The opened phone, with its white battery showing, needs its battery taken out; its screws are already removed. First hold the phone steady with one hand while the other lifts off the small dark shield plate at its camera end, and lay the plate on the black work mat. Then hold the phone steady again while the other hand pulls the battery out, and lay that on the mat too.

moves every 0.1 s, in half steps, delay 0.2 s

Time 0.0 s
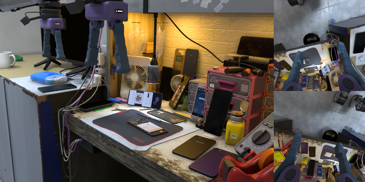C516 R486533394500600500434500575100e453469321 L429542491500600500434500575100e354500519

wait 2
R500500500504504502500
R501498502511508504500
R501496504516512508500e495510481
R503494508524516511500e491510476
R504490512531520513500e491520466
R506488513538524516500e489528460
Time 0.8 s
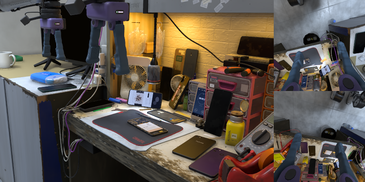C516 R486533394497600507439492579100e452471319 L429542491500600500434500575100e354500519

R511482517545530521500e488536456
R517472522551534526500e488548453
R524464524558538528500e488556453
R534458524563542531500e487564454
R544448524567544536500e489572460
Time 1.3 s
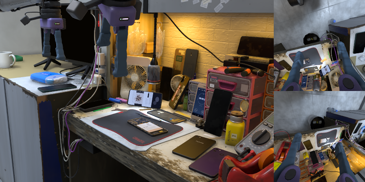C516 R488528399487587547465452580100e449479308 L429542492500600500434500575100e354500519

R556442519571546541500e491582466
R568440512575546545500e496596475
R579444506577546551500e500602487
R589452503576546560500e503604500
R598466501575542565500e508610517
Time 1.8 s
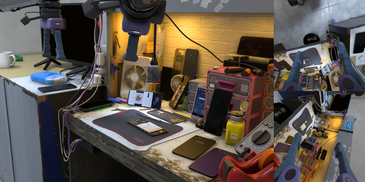C516 R502513404495535594520408535100e447500298 L429542491500600500434500575100e354500519

R600484510574536571500e516608536
R601512521569532580500e521602552
R593532543564524587500e525596570
R576552573559514591500e530584586
R555564607549504591500e531570600
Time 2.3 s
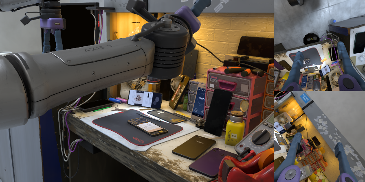C516 R528507406531475592573444461100e450528304 L429542491500600500434500575100e354500519

R526572645539494594500e533558615
R492572676531484593500e530542624
R457574700518476590500e528524631
R429576710500472584500e525504634
R412578695478474569500
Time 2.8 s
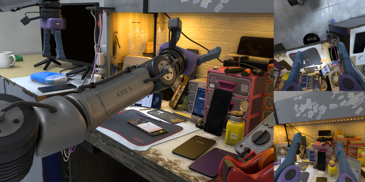C516 R540522435555476580583531453100e459546334 L429542491500600500434500575100e354500519

R418570650459478545500
R436560600447484524500
R453548560441490509500
R463536537443492502500e512444560
R471526521446494500500e511438552
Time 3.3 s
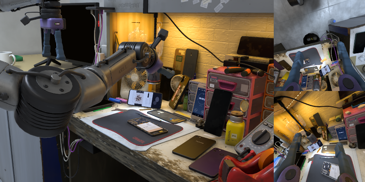C516 R519544486538526589558568455100e465541365 L429542492500600500434500575100e354500519

R479518506449496497500e507442551
R483508495451498496500e502446544
R488498489455502495500e500446541
R492492483459504494500e497448535
R497488480464504493500e495456529
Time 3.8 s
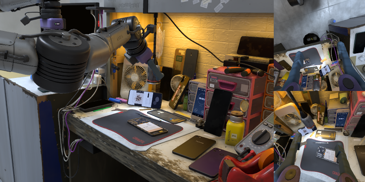C516 R512550491535566566561537430100e467525379 L429542491500600500434500576100e355500519

R498486478468504495500e494462528
R498486478473504496500e496466524
R499484483479504496500e495470517
R500486484483504495500
R501488489488502497500
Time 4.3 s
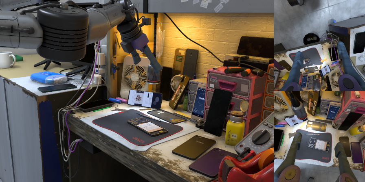C516 R510547486542581541560509421100e465514387 L429542491500600500434500576100e355500519

R501494494494502499500
R500498497497502500500
hold
hold
hold
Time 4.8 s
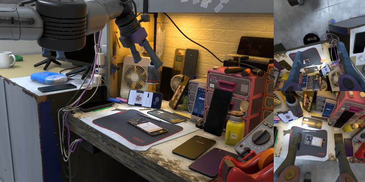C516 R511545483544584532558500419100e465510389 L429542491500600500434500575100e355500519

R500506500 L500506500
R500516500e502514499 L500516500e500516500
R500530500e502530499 L500530500e500530500
R500542500e502542499 L500542500e500540500
R500550500e502546499 L500550500e500546500
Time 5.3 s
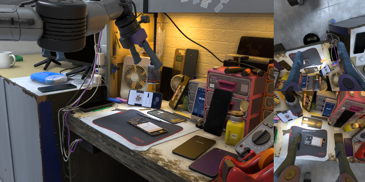C516 R510546483544584531558500419100e465511389 L429544491500600500434500576100e354502519

R500554500e502550499 L500554500e498550501
R501550502e500548500 L500550500e500548500
R501544502e500544500 L500544500e500546500
R500542500e502544499 L500542500e500544500
R500544500e502544499 L500544500e500544500
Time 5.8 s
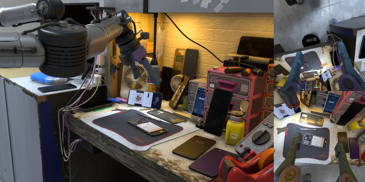C516 R511560483544584531558500419100e465524389 L429558491500600500434500575100e354515519

R500544500e502546499 L500544500e500544500
R500542500e500544500 L500542500e500544500
R500542500e500544500 L500542500e500544500
R500542500e500544500 L500544500e500544500
R500538500e500540500 L500538500e500540500
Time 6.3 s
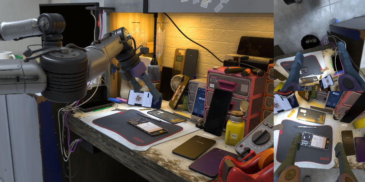C516 R511572483544584531558500419100e465536389 L429570491500600500434500575100e354527519

R500526500e500530500 L500524500e502532499
Re500514500 L500512500
R500502500
hold
L500500500
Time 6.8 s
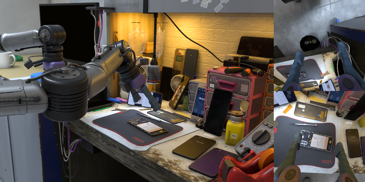C516 R511580483544584532558500419100e465545389 L429578491500600500434500576100e355537519

hold
R501504502500500500460
R516522513502500499460
R535546528503500498460
R544560536502500496460
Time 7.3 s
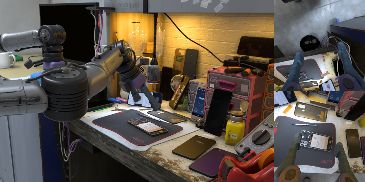C516 R511580483544584531558500419100e465545389 L429578491500600500434500576100e355537519

R544558536502500496472
R531550526
R516540513
R504526502
R495516497502498499500
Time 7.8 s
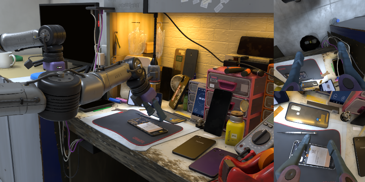C516 R520593491546583533558500418052e457551403 L429578492500600500434500576100e355537519

R485508491500490500500
R477504487498482501500
R471504482495476504500
R465504479495472507500
R464504467493476508500
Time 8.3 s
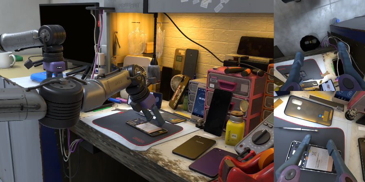C516 R518598490544582536564500423048e460554398 L429578492500600500434500575100e354537519

R464504455492486509500
R469504451492498509500
R473504453491506507500
R480504462491510507500e508490475
R486502473493510508500
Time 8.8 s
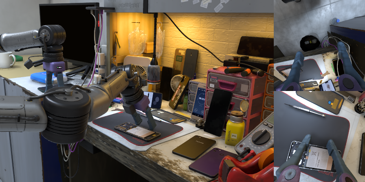C516 R510599482533586538575500434048e466556384 L429578492500600500434500575100e354537519

R497492487
R505478503
R510466523502500496500
R507464538507500492500
R504468553513500487500
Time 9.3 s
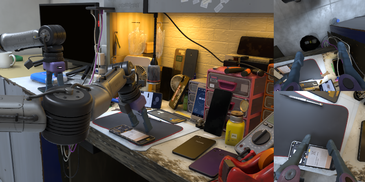C516 R507597475531590531571500429048e467553381 L429578491500600500434500575100e354536519

R500472564518498483500
R499474562516498485500
R498476552514498486500
R500482538510498490500
R500490523507500492500
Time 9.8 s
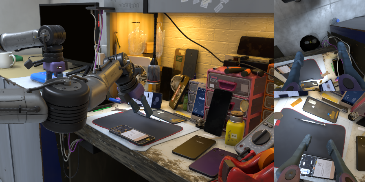C516 R507588489540582541571500430048e464551389 L429578492500600500434500575100e354536519

R500496513
R499500506
R500500503
R500498503502500499500
hold
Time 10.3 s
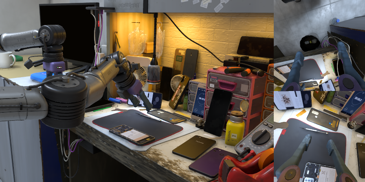C516 R507586495545577546572500430048e463551393 L429578492500600500434500576100e354536519

hold
R513514523505498496500
R526528548509496493500
R530534558510496490500
R531530555510496490500
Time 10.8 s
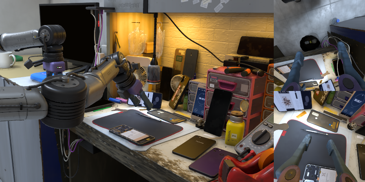C516 R508586497546575548572500431048e462551394 L429578491500600500434500575100e354536519

R525528547509496493500
R519526536508498494500
R513522520
R506520508
R500516500
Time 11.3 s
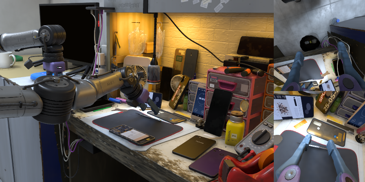C516 R515595511549568555574501433048e451555410 L429578492500600500434500575100e354536519

R496512495
R495504491
R491500489500506500500
R492500486498516501500
R492502486498524501500
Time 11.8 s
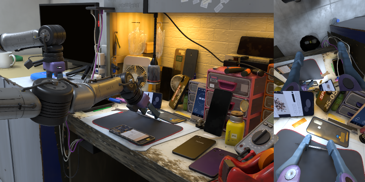C516 R515598511549567555574500433048e451557410 L429578492500600500434500575100e354536519

R495500491498518501500
hold
hold
hold
R493500495500516500500 L500500500500500500460
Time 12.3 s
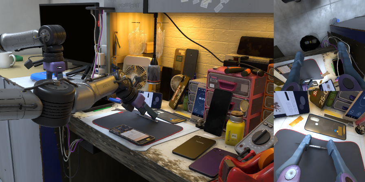C516 R514598508556568547565500424048e452557408 L429578491500600500434500576100e355536519

R488500489498530501500 L500500500500500500460
R480500485497532505500 L500500500500500500460
R474502480493528511500 L501500502499498498460
R460502476489516519500 L506500501493486498460
R448502473489506524500e517486486 L510500503486474496460
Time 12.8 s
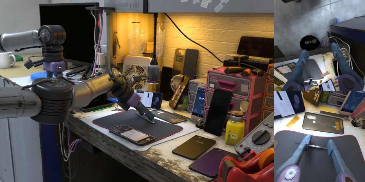C516 R511598506562570537551500414048e450556411 L429578491500600500434500576060e355536519

R445504472487500526500 L512500503482470494480
R445504472486496527500 L514502504482470494500
R453510479487486523500 L515502506482468494500
R466510486490476516500 L515500503482468494500
R475502492493470511500 L514500502482470494500
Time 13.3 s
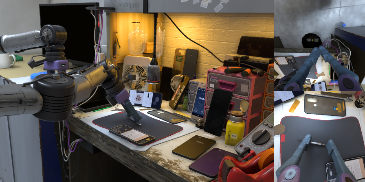C516 R498598499548584524545500411048e453553407 L431578492506599489420511559000e353539521

R479500493493466508500 L514500504484470492500
R483500491493464508500 L515500506484468492500
R483500491493464508500 L514500504482468494500
R484500490495464507500 L514500504482468494500
R485500491494466505500 L514500504482470494500
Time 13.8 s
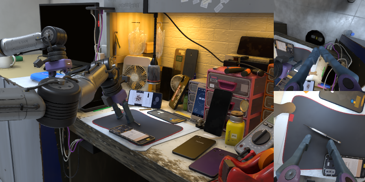C516 R491599496531591529568500427048e457554402 L435578493517595476407524529000e349543523

R497490500497480502500 L515500503484470492500
R505476509500496503500 L515498506484468492500
R505466509500514503500 L514500504482468494500
R504464505499528506500 L514500504482470494500
R501472502501534507500 L515498506484470492500
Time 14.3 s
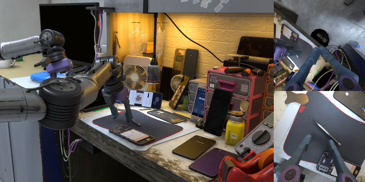C516 R489597495521593531583500444048e458554400 L439578495532589468405532496000e345548526

R500480497502536506500 L515500506484468492500
R498490494502536506500 L515500506482468494500
R498494494502536509500 L515500506482470494500
R498496494502538509500 L515500506482470494500
R498498494501538507500 L515500506484468492500
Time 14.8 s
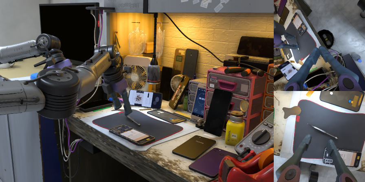C516 R489590495524594525562505422048e456549404 L444578496548581466414534462000e340552528

R498498494501536507500 L517502505484468492500
R496496495501536507500 L519504505482470494500
R498496494501536507500 L522506505482470494500
R498496494501536507500 L524508504484468492500
R498498494501536507500e492488512 L527510504484468492500e497508500
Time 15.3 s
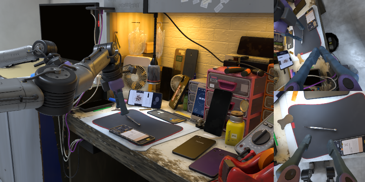C516 R488589493524595518530510405048e454548407 L448578498562572469432531434000e337556529

R496498495501536507500 L527510504483470491500
R498498494502536509500 L528512503482470494500
R498496494502536509500 L531514504482468494500
R498496494501536507500 L535516503484468492500
R496496495501536507500 L535518503484468492500
